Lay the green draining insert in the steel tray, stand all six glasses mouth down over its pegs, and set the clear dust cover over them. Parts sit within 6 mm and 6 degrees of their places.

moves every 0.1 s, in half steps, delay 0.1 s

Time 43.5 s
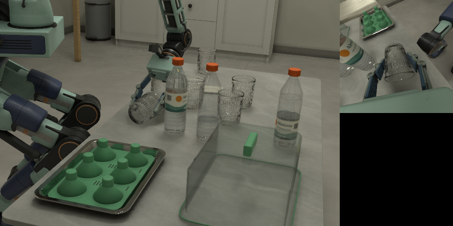C521 R488626584464563431412501547081e481504611

hold
hold
R500500500504500498500
R500500500509500496500
R498500496522500490500e480458457
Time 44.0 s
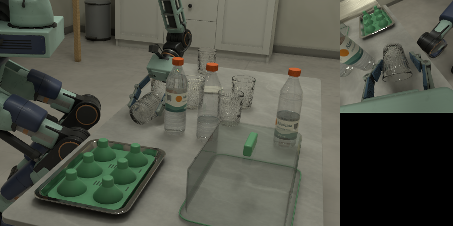C521 R488626584465565432411501547088e480502609

R497500493535500481500
R495500489548500475500
R496500491553500473500
R495500489555500472500
R493502490557500471500
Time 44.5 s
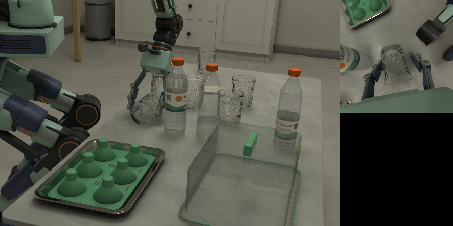C521 R487626582481591462411501546088e465482587

R492502488557500471500e405468374
R495502489556500474500e402492367
R494502487554500474500e399514371
R495504489550500474500e390538364
R495504489546502476500e374568358
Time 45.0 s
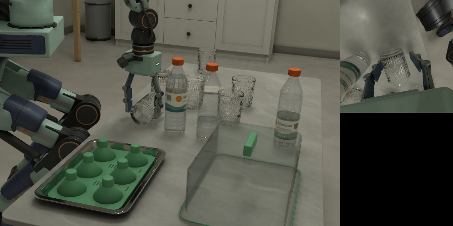C521 R485627579507599511411501546088e439481554

R497504488544502477500e358596363
R498502492535500481500
R499500494521500488475
hold
hold
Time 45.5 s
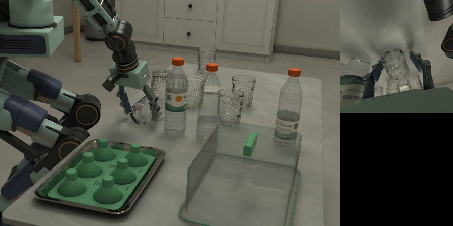C521 R484627576522590539412501547085e414498532

hold
hold
hold
hold
hold
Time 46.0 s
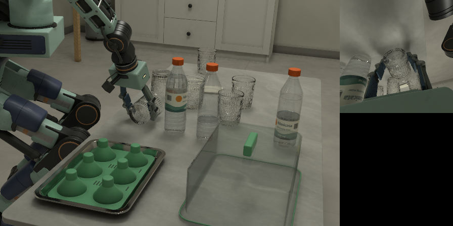C521 R485627576522589539412502547071e414498532

R498500501
R500496500
R499480498
R500460496496498502500
R499446485487496506500
R498440472475492512500
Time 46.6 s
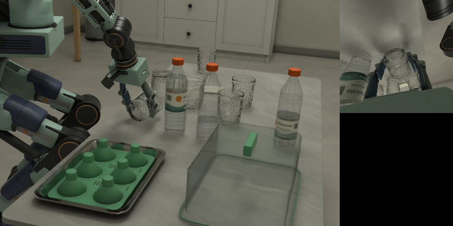C521 R484621576521591537411501546071e414491536

R495442456462486518500
R492448442453482522500
R495458429448482522500
R498464421445482519500
R501472418442482518500e563466581
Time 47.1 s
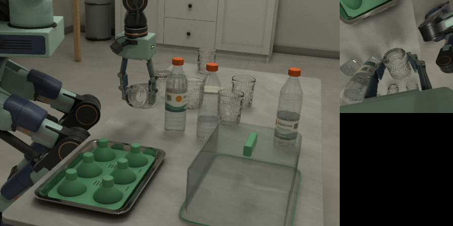C521 R483608561501600500406501533071e429469560

R502476415441482515500e559482569
R500478411440482513500e559494559
R498478412440482513500e558506548
R499482410441482510500e560522534
R502488406440484508500e567540519
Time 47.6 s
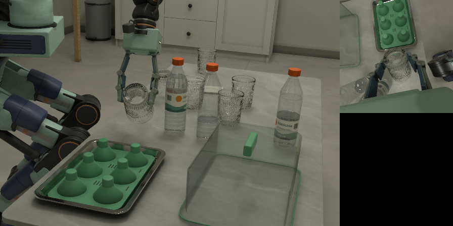C521 R482602540492588452402501518071e441467573

R503494403439486507500e572556508
R506496404440486504500e575570500
R505496420448486502500e564570494
R503498437459490502500
R502500462476494500500
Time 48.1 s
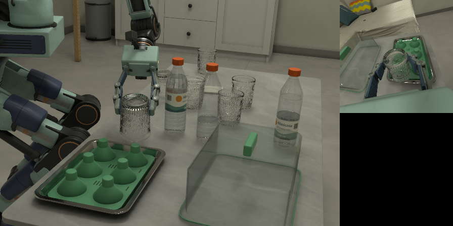C521 R483600516497550414400501504071e459482575

R501500484489496501500
R498498496
hold
R499500498
hold
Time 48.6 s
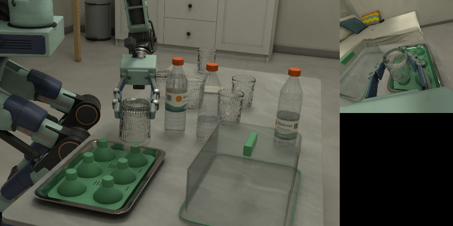C521 R483600511500540408400501501071e462487574

hold
hold
R499504498
R500514496498500501500
R502536495
R505556496
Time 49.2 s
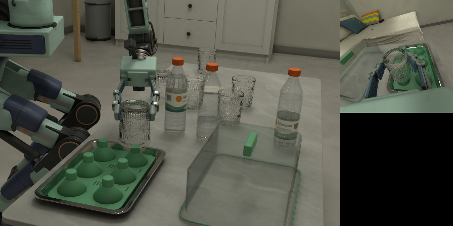C521 R483603510499540408400501501071e465491573

R502560499
R501550502
R501530502
R500512500
hold
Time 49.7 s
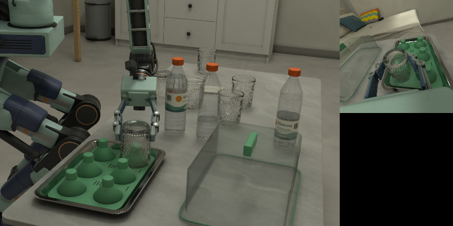C521 R484615510499539408400501501071e469501572

R501504502
hold
hold
R501502502501500502512
R501500502
hold
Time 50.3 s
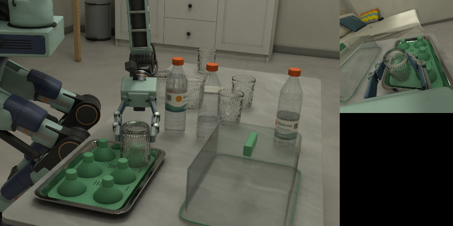C521 R484615510499539408400501501083e470502572

hold
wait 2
R500498500
R501496506
R499492522e497490504
R499486540
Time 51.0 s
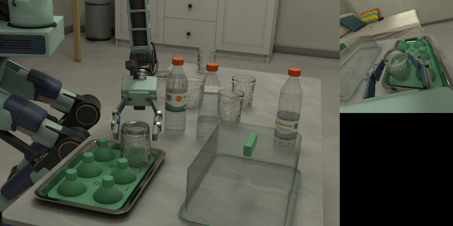C521 R484614512499540408400501501083e469500573

R499480558503500501500
R497476574507500501503
R490478591518498500500e483446526
R482482602529498500500e467432520
R477484610535496499500e456422519
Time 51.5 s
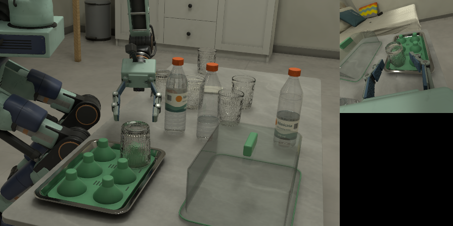C521 R482609534501551414400501499086e466488579

R474486618540496501503e447420518
R474486618541496503500e440422517
R475486620543496502500e436428519
R479488620543496502500e438436518
R488490621544498504503e443446516
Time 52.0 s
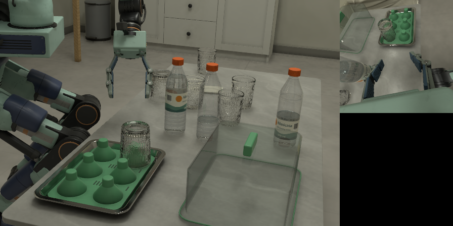C521 R475605566504579439400501494089e450468585

R509494617542502505500e458466509
R530496616541506503500e476484500
R546498616540508501500e490498489
R552498615540510501503e504510480
R554500614540510501500e512520474
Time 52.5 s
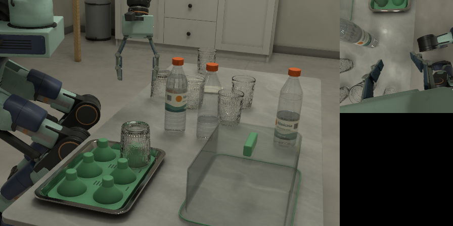C521 R483603597501595470400501500095e445464585

R555500616539510499500e519526471
R553500612539510497500
R554498614540510496504
R554498614540510496500
R554500614540510496500
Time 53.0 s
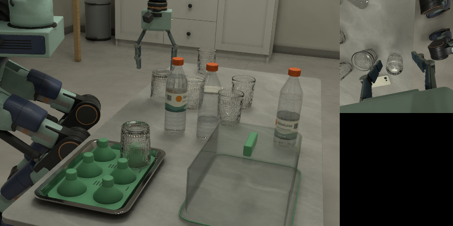C521 R497602628501600505400501509099e452472579

R556502615539510495500e538554473
R555502613539508495503
R559506611539508495500
R563512605539508493500
R565518606540506492500
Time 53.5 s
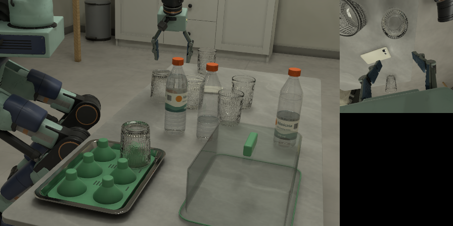C521 R512604658506592538401500517102e464489575

R566520604540504492503
R568522603538504491500
R568524603538506491500
R569524605540506490500
R567522599538506491503
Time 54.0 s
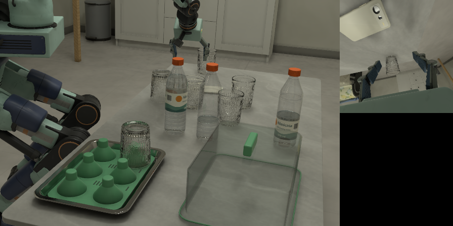C521 R528609683513576564402500519105e475510575

R558520585533504491500
R545516567525504493500
R529512542517504494500
R515506517
R508504503
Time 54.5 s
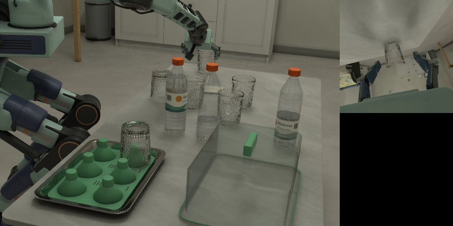C521 R540613702518558579402500522108e480540580

R503502501502502499500
hold
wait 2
R501502502
R502506508
R506518526
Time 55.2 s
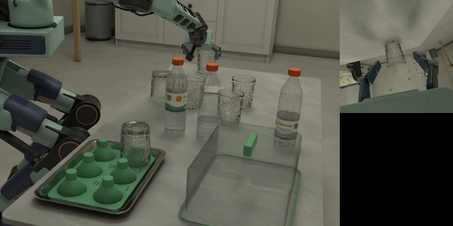C521 R540613702519557580403501523108e480541581

R509530542e513530542
R509538553e514536553
R511536552e513534556
R511532548e508530549
R509528538500500500460
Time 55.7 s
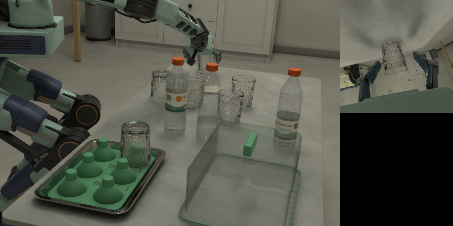C521 R543622714518557580402500522108e483550594

R505516524500500500460
R501508511499502498460
R502502504499502498465
hold
hold
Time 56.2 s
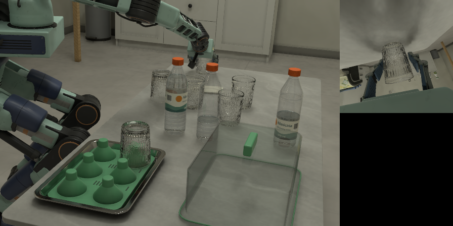C521 R544625719519557580403501523074e484551597

hold
hold
R500498500
R499494498
R497476495498500501500
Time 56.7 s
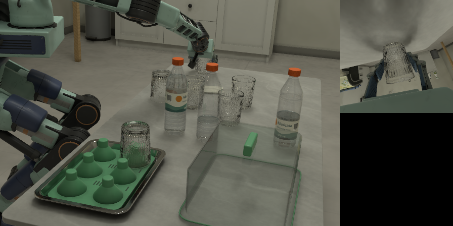C521 R544625719519557580403501523073e484551597

R497456488496498502500
R487444464488496503500
R476442436478496504500
R470440413469494506500
R464444400466492507500
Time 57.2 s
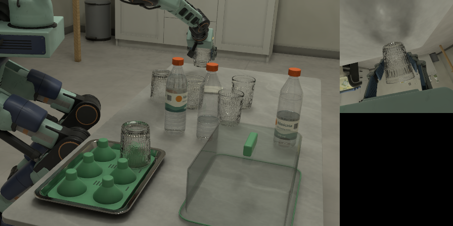C521 R540612709516567572402501521073e483526591

R461448394464492508500
R459448393461492507500
R460448395461492507500e461402483
R461450394463494506500e460414486
R460456393463500506500e456418490
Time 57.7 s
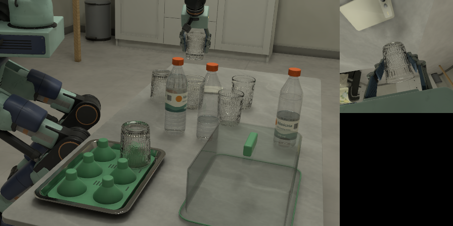C521 R529599680508588546401501514073e474497585

R459464389463506506500
R459478389464514508500
R459486385465522510500
R461490384467526509500
R460492382468528511500
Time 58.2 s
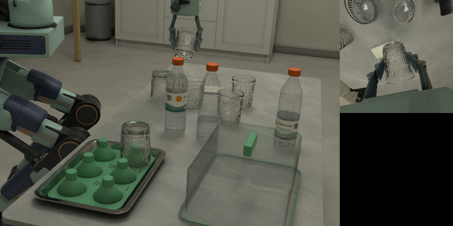C521 R519592653505598518403501524073e463480585

R459496385467526514500e474468506
R460504386467524514500e484480503
R457520390471518514500
R455536395473510513500
R454548398475504512500
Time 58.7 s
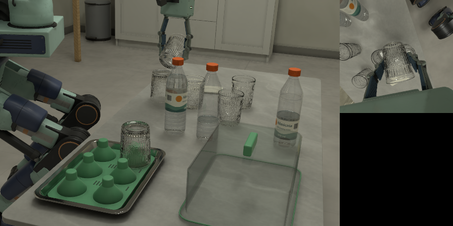C521 R506594619494599487411501546073e456472586

R453556400476502514500
R451560401477500513500e522528490
R453560405476498511500e523532487
R452560403476500511500e524534491
R456558406479500512500
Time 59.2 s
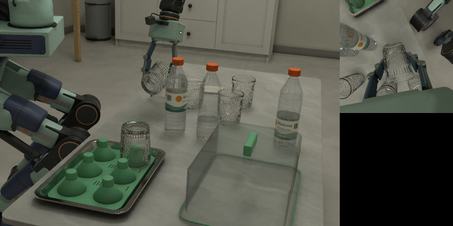C521 R495609595484594468412501547073e459477584

R463548420482498509500
R468540436484498508500
R480524463489500505500
R492510484
R498500496
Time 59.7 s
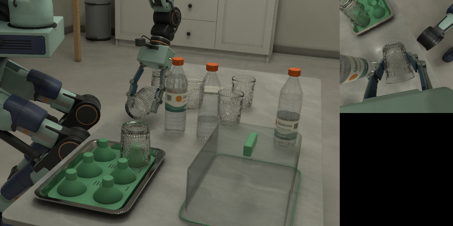C521 R485621576477586454412501547073e465486583

R499498498
hold
hold
hold
R501502502498500501500
R501508502
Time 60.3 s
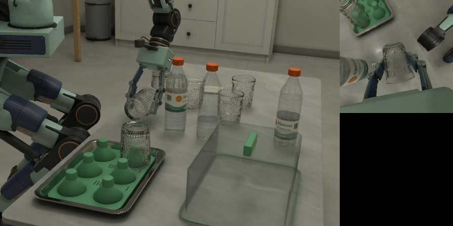C521 R485621575477586454412501547073e466486583

R501520502
R500528500
R500522500
R500512500500500500514
hold
